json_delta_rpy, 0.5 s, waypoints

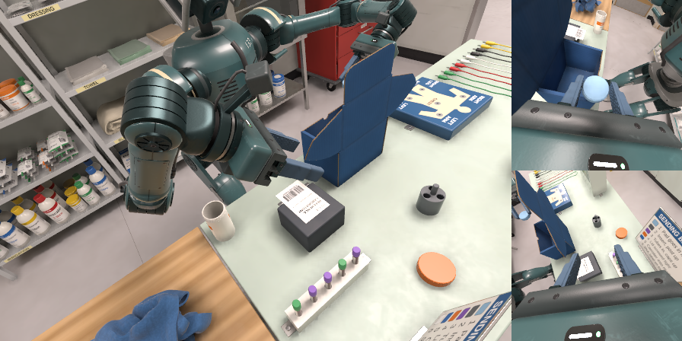R 543 -295 1137, 36 64 -68, 87 -49 0, 62. L 414 137 1008, -22 -82 -53, -97 23 5, 47. Base. Camera 723 -526 1414, -56 45 -70, 75 63 -20

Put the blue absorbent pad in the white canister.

{"right": {"position": {"x": -0.1, "y": -0.1, "z": 0.0}}, "left": {"position": {"x": -61.9, "y": -187.7, "z": -3.9}, "rotation": {"roll": 0.5, "pitch": -1.4, "yaw": -1.7}, "grip": 0.41}, "base": {"forward": -0.1, "left": 0.0, "turn_left": 0.0}}
